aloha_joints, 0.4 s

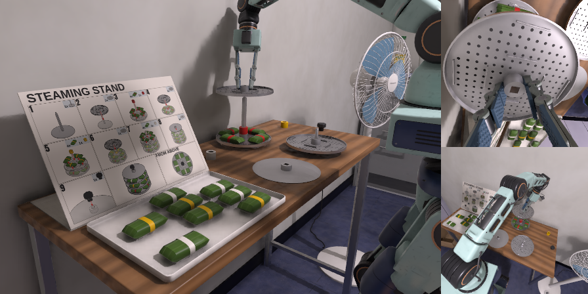R joints 16 56 -8 51 20 88 41, 613 -137 220, -14 31 -94, -91 -41 0, 30. Torso joints 403. Base. Camera 11 917 379, 53 -79 -31, -83 -56 1
[0.285, 0.977, -0.138, 0.890, 0.352, 1.544, 0.713, 0.22, 0.403, 0.000, 0.000, 0.000]

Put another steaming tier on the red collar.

[0.285, 0.984, -0.137, 0.912, 0.353, 1.516, 0.704, 0.15, 0.403, 0.000, 0.000, 0.000]
